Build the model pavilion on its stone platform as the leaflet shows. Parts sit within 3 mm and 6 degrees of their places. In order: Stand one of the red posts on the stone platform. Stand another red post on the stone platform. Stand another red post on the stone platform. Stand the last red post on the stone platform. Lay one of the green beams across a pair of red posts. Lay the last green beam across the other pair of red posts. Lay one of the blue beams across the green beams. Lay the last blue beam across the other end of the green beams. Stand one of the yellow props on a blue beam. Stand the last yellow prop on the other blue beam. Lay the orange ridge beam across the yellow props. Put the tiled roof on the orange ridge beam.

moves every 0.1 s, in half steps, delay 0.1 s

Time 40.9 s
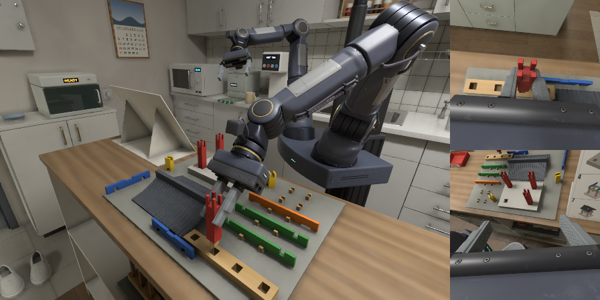C523 R505522491483566426410519538110e587473563 L490573331451567444425500566021e584492375

hold
L517490504500508500500
L535480509500516500500
L548476525500524500500
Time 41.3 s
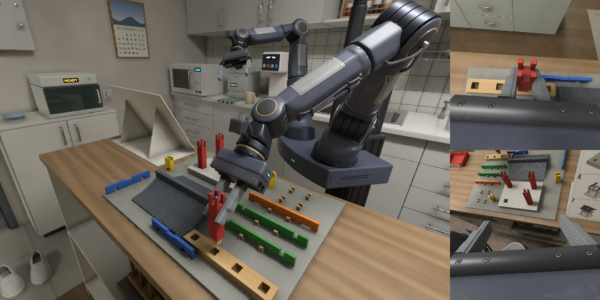C523 R505522491483566426410519538110e587473563 L493571332448567447429500570021e588489377

L548476541500530500500
L545480554500534500500
L541484562500534500500
L535490561500532500500
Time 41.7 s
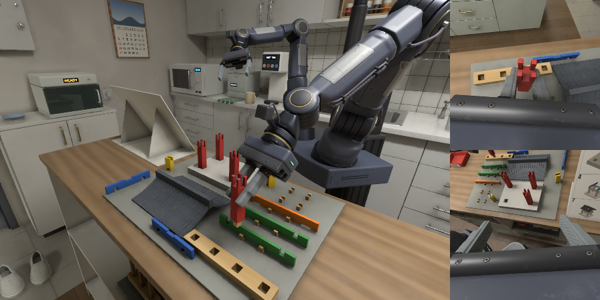C523 R505522491483566426410519538110e587473563 L503567343437567461448500585021e599480386

L527494555500528500500e539488517
L523496550500526500500
L522496544502522499500
L516496539502520499500
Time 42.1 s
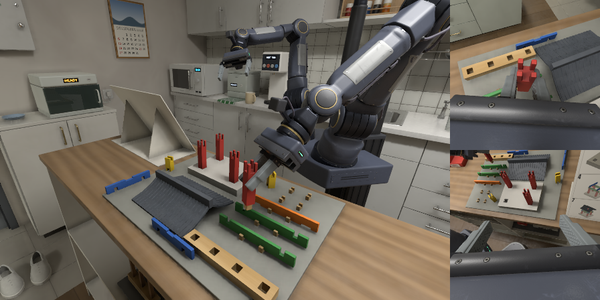C523 R505522491483566426410519538110e587473563 L508566354431567474465500594021e609479387

L516496537500520500500
L515496544500522500500
L522496560500528500500e560532470
L524494570501534502500e569544463
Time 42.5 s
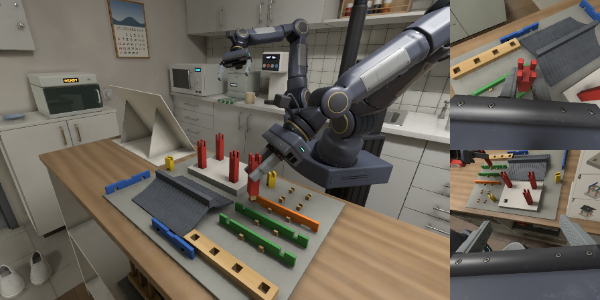C523 R505522491483566426410519538110e587473563 L511565362428567484479500598021e617483384

L525494574501536502500e567558456
L524496576500536500500e560566453
L522498577500536500500e546564455
L521500579500536500500e534564456
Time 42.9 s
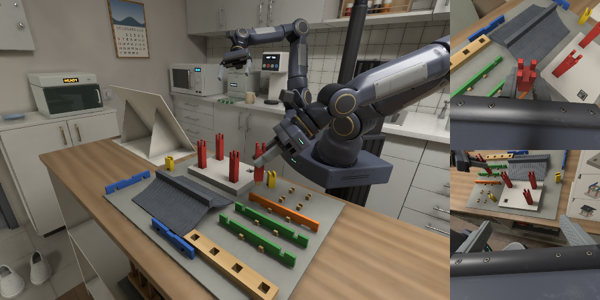C523 R505522491483566426410519538110e587473563 L517565381426567506509500600021e633497373

L518502578500536500500e520560460
L517504580500536500500e509556463
L514504579500536500500e495548466
L512506579500536500500e483542467
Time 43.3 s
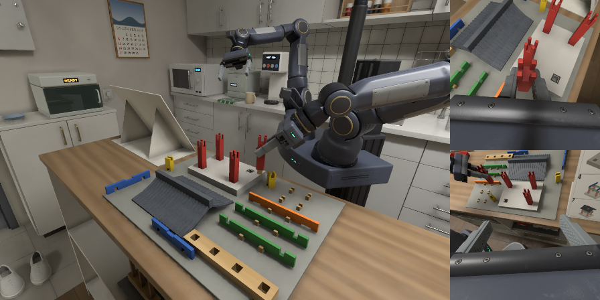C523 R505522491483566426410519538110e587473563 L520566398430567526535500594021e635509365

L506510579500536500500e470536464
L500514579502534499500e454530465
L490518573502534499500e439528464
L484522558500528500500e434524470
